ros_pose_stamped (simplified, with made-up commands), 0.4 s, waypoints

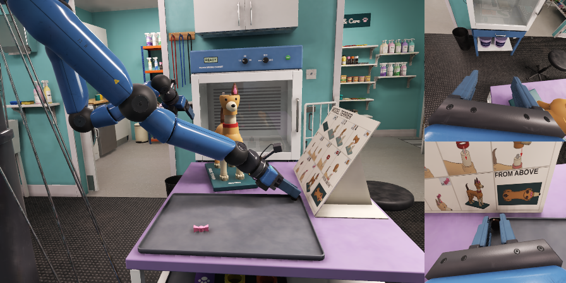R 755 -210 35, 79 -18 -59, -22 -98 0, 22. L 519 317 229, 47 60 -64, 79 -62 0, 73. Base. Camera 286 -963 393, 26 94 -22, 96 -28 -4
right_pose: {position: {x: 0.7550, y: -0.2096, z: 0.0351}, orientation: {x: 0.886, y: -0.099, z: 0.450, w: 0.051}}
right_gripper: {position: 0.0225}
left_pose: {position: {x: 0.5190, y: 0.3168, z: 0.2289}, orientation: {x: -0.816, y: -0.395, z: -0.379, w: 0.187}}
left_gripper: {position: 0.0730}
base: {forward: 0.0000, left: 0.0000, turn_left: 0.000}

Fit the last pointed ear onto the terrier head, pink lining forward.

right_pose: {position: {x: 0.6972, y: -0.2277, z: 0.0617}, orientation: {x: 0.875, y: -0.167, z: 0.447, w: 0.082}}
right_gripper: {position: 0.0007}
left_pose: {position: {x: 0.5190, y: 0.3168, z: 0.2288}, orientation: {x: -0.816, y: -0.395, z: -0.379, w: 0.187}}
base: {forward: 0.0000, left: 0.0001, turn_left: 0.000}
